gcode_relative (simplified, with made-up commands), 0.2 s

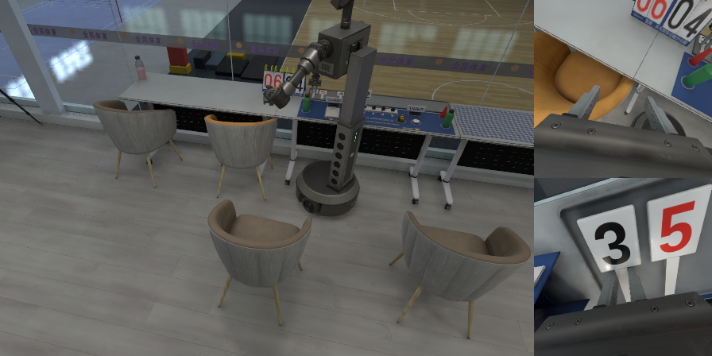R 476 -337 769, -9 15 -98, -87 -50 0, 19. L 421 312 961, 53 -47 -71, -66 -75 0, 78. Base. Camera -1145 2017 2269, 51 -54 -67, -73 -68 0

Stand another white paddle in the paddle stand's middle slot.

T1 G91 G1 X0.6 Y-1.3 Z13.4 A-4.4 B-2.6 C0.1 S8.1
